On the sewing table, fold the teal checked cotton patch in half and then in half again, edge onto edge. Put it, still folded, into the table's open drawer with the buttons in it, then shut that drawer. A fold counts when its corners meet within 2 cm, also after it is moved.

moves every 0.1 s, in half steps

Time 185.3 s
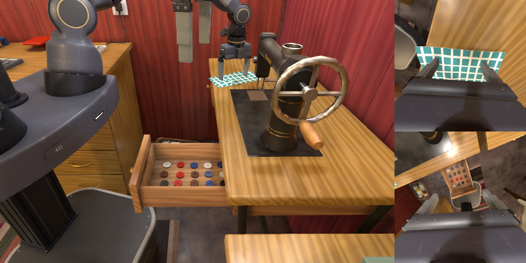C535 R498533356500600500473500404110e429455325 L534594475500600500594500534104e474487462

L481504496502558500500
L484504493502546500500
L489504496500526500500
hold
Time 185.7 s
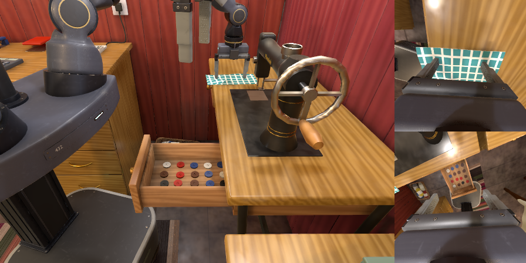C535 R498533356500600500473500404110e429455325 L532594474500600500600500502104e472486464

hold
hold
hold
hold
L490482500500502500474
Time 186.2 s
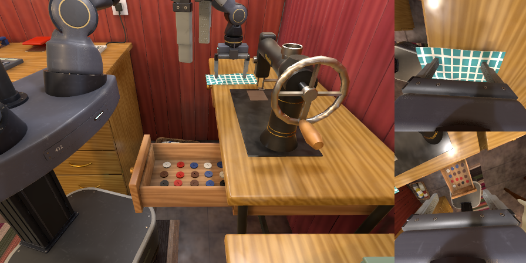C535 R498533356500600500473500404110e429455325 L532594474500600500600500501104e472486464

L484462500501502496490
L472458494501500477460
L460470489501500459460
L452482487499500443460
